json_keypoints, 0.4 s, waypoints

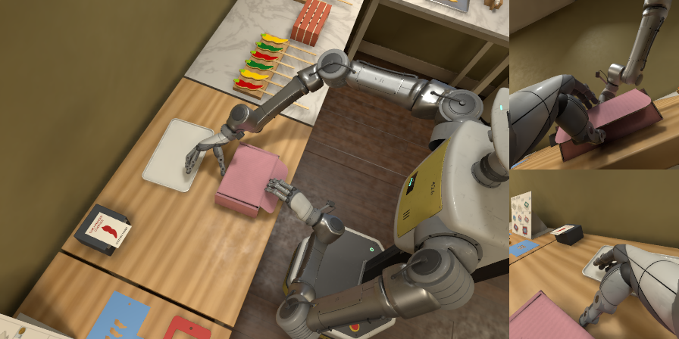R 735 37 58, -20 64 -74, 95 31 0, 104, tips 9 -8 133, 25 112 135, 7 112 136, -11 113 131. L 488 2 63, 86 -23 -45, -47 -4 -88, 55, tips 13 -14 134, 25 -86 135, 6 -84 135, -12 -86 131. Base. Camera 469 557 1145, 9 -48 -87, -92 -37 11
{"right": {"points": [759.2, -39.1, 147.6, 675.8, 18.5, 58.4, 793.6, 56.3, 58.4], "thumb": [9.0, -8.2, 133.3], "index": [24.8, 112.2, 134.9], "middle": [6.7, 112.2, 135.7], "ring": [-11.3, 113.2, 131.1]}, "left": {"points": [384.0, 29.7, 117.1, 469.9, 0.4, 30.1, 505.1, 3.2, 96.4], "thumb": [12.5, -13.7, 133.9], "index": [24.9, -86.0, 135.3], "middle": [6.2, -83.9, 134.6], "ring": [-11.6, -86.4, 131.4]}, "base": [0.0, 0.0, 0.000]}

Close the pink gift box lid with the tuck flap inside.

{"right": {"points": [758.7, -38.6, 147.1, 675.2, 18.9, 58.0, 793.0, 56.7, 57.9], "thumb": [8.2, -12.1, 132.6], "index": [25.3, 112.5, 134.5], "middle": [6.6, 111.7, 135.6], "ring": [-11.3, 113.4, 130.9]}, "left": {"points": [392.5, 30.1, 156.6, 475.1, 0.8, 66.5, 512.8, 3.6, 131.5], "thumb": [12.4, -14.7, 133.9], "index": [24.9, -86.1, 135.3], "middle": [6.3, -87.8, 135.3]}, "base": [0.1, 0.0, 0.000]}
